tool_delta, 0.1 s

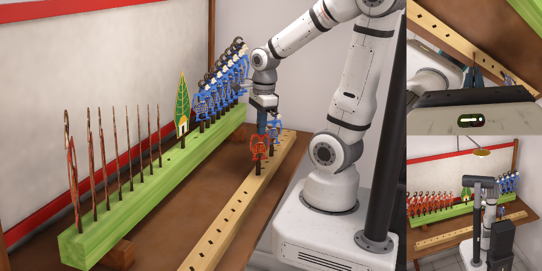R 182 472 1205, 0 100 -1, -27 1 96, 2. Base. Camera 1468, 0 38 93, 100 0 0

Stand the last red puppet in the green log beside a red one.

R500500464500500500498
